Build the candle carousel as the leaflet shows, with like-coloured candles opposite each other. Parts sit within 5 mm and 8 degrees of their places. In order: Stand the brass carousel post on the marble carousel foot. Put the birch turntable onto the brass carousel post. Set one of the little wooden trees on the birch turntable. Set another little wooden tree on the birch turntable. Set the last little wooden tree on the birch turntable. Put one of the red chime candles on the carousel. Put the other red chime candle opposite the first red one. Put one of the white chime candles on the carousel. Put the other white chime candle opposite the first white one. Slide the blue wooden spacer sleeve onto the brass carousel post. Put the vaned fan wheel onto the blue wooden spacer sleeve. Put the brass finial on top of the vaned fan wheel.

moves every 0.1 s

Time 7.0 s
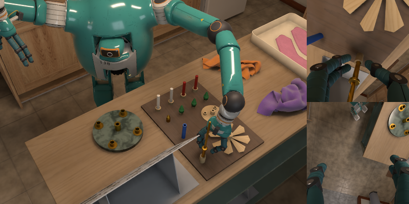C548 R372685473500600500584500445126t500425646i512574647m488574647e325663519 L548759426475596489580514441027t500523645i512478647m488478647e557685504

hold
L498501497499500500500
L496501495499500499500
L494502492
L493502489
L494503490
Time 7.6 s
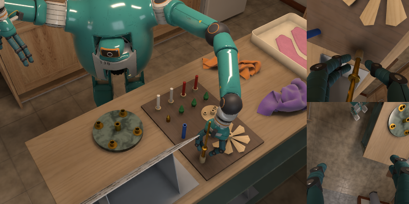C548 R372686473500600500584500445126t500425646i512574647m488574647e325663519 L546760422476596488580513441027t500523645i512478647m488478647e554687502

L496502492
hold
hold
hold
hold
hold
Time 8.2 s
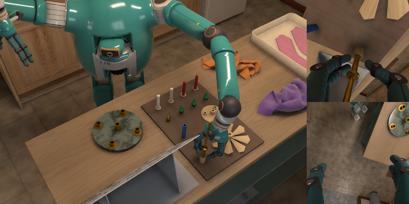C548 R372686473500600500584500445126t500425646i512574647m488574647e325663519 L545760420476596488580513441027t500523645i512478647m488478647e552688500

L501499499
hold
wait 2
Lt500495500i500505500m500505500
hold
Li500505500m500505500
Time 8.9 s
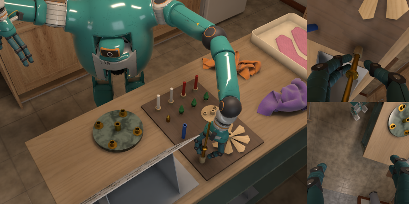C548 R372686473500600500584500445126t500425646i512574647m488574647e325663519 L545760420476596488580513441021t500519645i512481647m488481647e552688500

Lt500495500i500505500m500505500
Lt500496500i500505500m500505500
Lt500496500i500505500m500505500
Lt500495500i500505500m500505500
Li500505500m500505500
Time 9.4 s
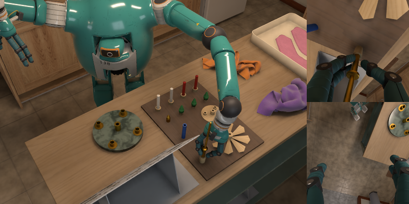C548 R372686473500600500584500445126t500425646i512574647m488574647e325663519 L545760420476596488580513441008t500513645i512488647m488488647e552688500

Lt500496500i500506500m500505500
Lt500495500i500500499m500506500
Li500499499m500501499
Lt500498499i500504499m500502499
Lt500496497i500509497m500504497
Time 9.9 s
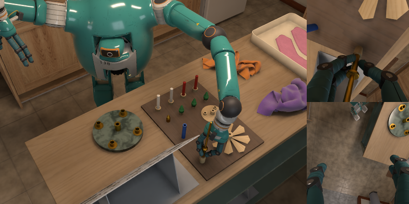C548 R372686473500600500584500445126t500425646i512574647m488574647e325663519 L545760420476596488580513441002t500509646i512488647m488491647e552688500

hold
L500496500t500495498m500505498
L500488500i500507498
L500480500t500494498
L500475500t500493497i500507498
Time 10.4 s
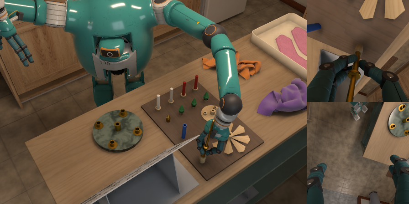C548 R372685473500600500584500445126t500425646i512574647m488574647e325663519 L545756420476596488580513441000t500510645i512491647m488494646e552686500

L497475503t500492496i500508497
L493480508500501500500m500504499
L485486517500503500500
R500500500 L475489527500505500500
L466490533501508500500e513475521
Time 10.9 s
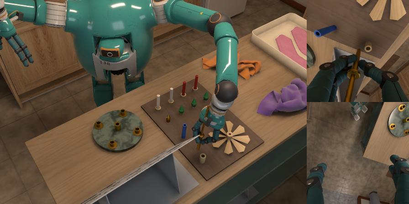C548 R372686473500600500584500445126t500425646i512574647m488574647e325663519 L539746427476596489577512438000t500509645i512491647m488494646e557677507

L461493534501510499500e508478517
L458495532501512499500e504483512
L456496530501513499500e500487507
L455496528501513500500e496489502
L453496525501514500500e492489499
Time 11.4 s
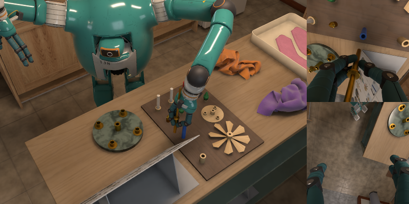C548 R372685473501600500584499445126t500425646i512574647m488574647e325662520 L516743443475597495562512423000t500509645i512491647m488494646e559667513

L452500523501515499500
L450498520500515499500
L449499518501514499500
L449500516501513499500
L449501513500513499500
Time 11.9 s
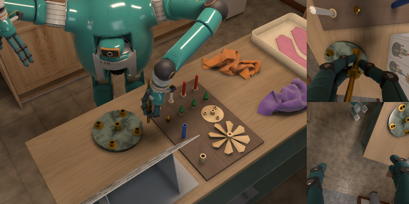C548 R372685473500600500584500445126t500425646i512574647m488574647e325663520 L489743454477597502540511409000t500509645i512491647m488494646e549664506

L447502510500512500500e467495482
L449504507500510500500e465499481
L454505504500508500500e466503482
L464506501500505500500
L477508500
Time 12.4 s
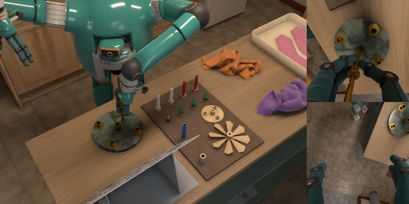C548 R372685473500600500584500445126t500425646i512574647m488574647e325662520 L464745457479598506524511404000t500509645i512491647m488494646e532664497

L489507500
L496503499t500492496i500509496m500502499
hold
L500500500
hold
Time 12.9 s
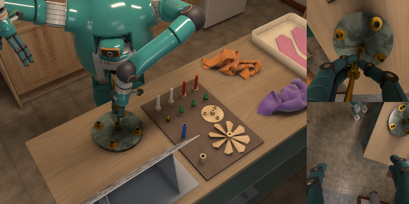C548 R372685473500600500584500445126t500425646i512574647m488574647e325663520 L461747457479598506524511404000t500509645i512491647m488494646e529665496

hold
L498500498
L496502496
L497503497500501499500
L499504499
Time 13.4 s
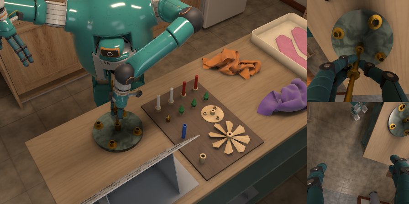C548 R372686473500600500584500445126t500425646i512574647m488574647e325663520 L460748456480598506523511403000t500509645i512491647m488494646e528666495

L500504499500500500500
L500505500
L500509500
L500513500
L500516500
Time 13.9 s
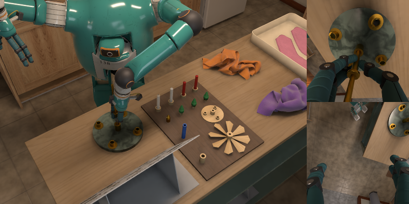C548 R372686473500600500584500445126t500425646i512574647m488574647e325663520 L460753456479598506524511403000t500509645i512491647m488494646e527668494

L500515500
L500510500
L500506500
L500504500
hold
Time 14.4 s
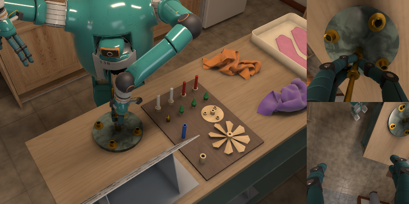C548 R372685473500600500584500445126t500425646i512574647m488574647e325663520 L460758456479598506524511403000t500509645i512491647m488494646e527671493

Lt500493497i500508497m500505498
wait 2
L500501500t500496498i500504498m500502499
Lt500499500i500501500m500499500
Lt500501500i500499500m500498500
Lt500503500i500497500m500497500
Lt500504500i500496500m500495500
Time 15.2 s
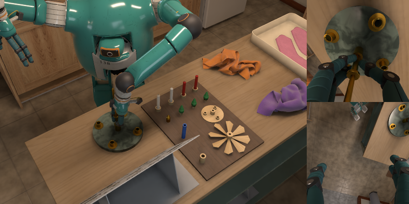C548 R372686473500600500584500445126t500425646i512574647m488574647e325663520 L460758456479598506524511403003t500511645i512489647m488493646e527671493

Lt500509500i500491500m500489501
Lt500511500i500487499m500483500
Li500490499m500485500
Li500495500m500493500
hold
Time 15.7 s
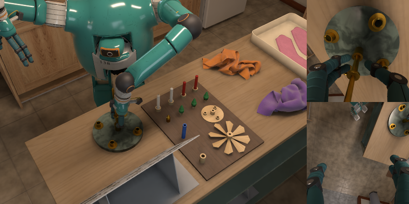C548 R372685473500600500584500445126t500425646i512574647m488574647e325663520 L460758456479598506524511403028t500522645i512477646m488477646e527671493

L504499501
L511497503
L522495505
L532494506500501500500
L541495506500504501500
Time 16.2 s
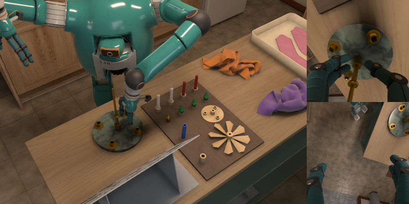C548 R372685473501600500584500445126t500425646i512574647m488574647e325663520 L470756458479598506522511403028t500523645i512477647m488477646e534669496

L549497505500507501500
L553498505500509502500e539502521
L553499505500510502500
L554500505500512502500
L554500505500513503500
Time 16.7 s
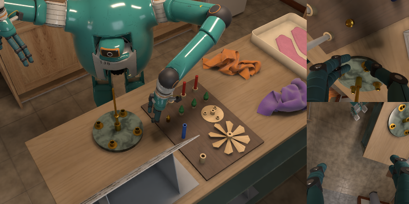C548 R372685473501600500584500445126t500425646i512574647m488574647e325663519 L499755461477597510503511401028t500523645i512477647m488477646e555671507

L554500506500513503500
L553501508500514503500
L552502509501514503500e521505522
L552503510501514503500
L551503511501514502500
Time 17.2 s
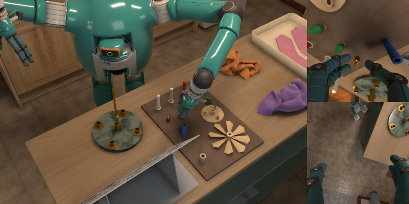C548 R372685473501600500584499445126t500425646i512574647m488574647e325663520 L527756466474595517478511403028t500523645i512477647m488477646e569675520

L552504513501513502500
L552504513501512502500
L551505515501511502500
L547507516501510502500
L542509516500508501500
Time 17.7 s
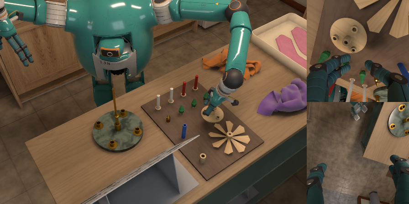C548 R372685473501600500584500445126t500425646i512574647m488574647e325663520 L554759475474594524458511410028t500523645i512477647m488477646e576680530

L532510513500505500500e505501509
L520510509e502500504
L510508504e501501501
L504504501500500500500e501502501
hold
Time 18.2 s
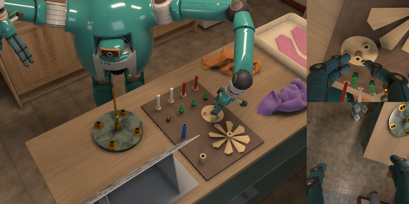C548 R372686473500600500584500445126t500425646i512574647m488574647e325663519 L562763478475593525455511411028t500523645i512477647m488477646e578681533

hold
hold
hold
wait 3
L496505501i500501500
L494510502t500496499i500504499m500503499
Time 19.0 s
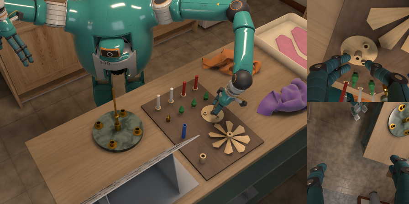C548 R372685473500600500584500445126t500425646i512574647m488574647e325663519 L561763478475594525456511411028t500523645i512478647m488477646e578681533

L496513502t500500501i500501500m500500501
L499513501t500497500i500503500m500502500
L500511500t500501501i500500501m500501501
L500507500t500498500i500502500m500502500
L500504500t500501500i500499500m500501500
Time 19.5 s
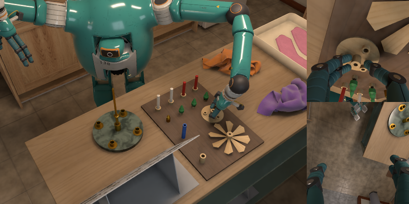C548 R372686473500600500584500445126t500425646i512574647m488574647e325663519 L560769479475594525455511411024t500521645i512480647m488479647e578683532

hold
Li500499500
hold
Lt500497500i500504500m500504500
Lt500496500i500505500m500505500
Li500505500
Lt500496500i500505500m500505500
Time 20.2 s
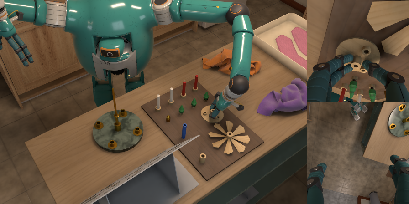C548 R372686473500600500584500445126t500425646i512574647m488574647e325663519 L560770479475594525455511411017t500518645i512483647m488484647e578683532

Lt500496500i500505500m500505500
Lt500496501i500501500m500505500
Lt500499500i500502499m500501499
Lt500496498i500505498m500504498
Lt500492496i500508497m500507497
Lt500490496i500510497m500509497
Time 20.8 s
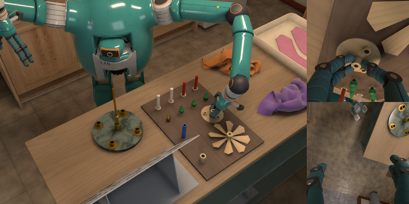C548 R372686473500600500584500445126t500425646i512574647m488574647e325663519 L560770479475594525455511411011t500514645i512486647m488486646e578683532

L500498500t500491496i500509497
L500492500i500509497
L499484500t500491496
L493476499
L485471498
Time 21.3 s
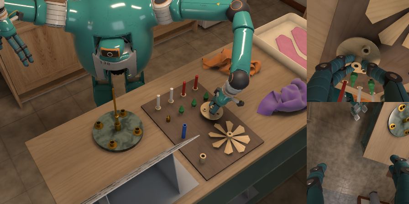C548 R372685473500600500584500445126t500425646i512574647m488574647e325663519 L558762478475594524456511411010t500514645i512486647m488487646e578681533

L476466497501501500500
L467463496
L462462494e492484494
L461464494500500500500e490483491
L459464493
